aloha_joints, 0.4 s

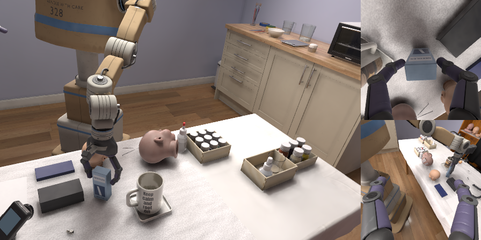R joints 73 38 -48 84 -84 40 123, 382 -111 403, -26 87 -41, 95 31 7, 126, tips 0 -74 146, 0 74 147. L joints 56 4 13 26 27 -74 51, 551 375 84, 10 -1 -99, 0 -100 1, 59, tips 0 38 146, 0 -38 146. Torso joints 567. Camera 1093 707 676, -84 -17 -51, -26 96 11
[0.981, 0.069, 0.235, 0.462, 0.480, -1.292, 0.898, 0.47, 0.000, 0.038, 0.146, 0.000, -0.038, 0.146, 1.266, 0.661, -0.845, 1.468, -1.458, 0.695, 2.147, 1.00, 0.000, -0.074, 0.146, 0.000, 0.074, 0.147, 0.567]

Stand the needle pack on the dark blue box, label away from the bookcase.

[0.992, 0.076, 0.246, 0.417, 0.444, -1.255, 0.926, 0.48, 0.000, 0.039, 0.146, 0.000, -0.038, 0.146, 1.266, 0.661, -0.846, 1.467, -1.458, 0.695, 2.146, 1.00, 0.000, -0.074, 0.146, 0.000, 0.074, 0.147, 0.567]
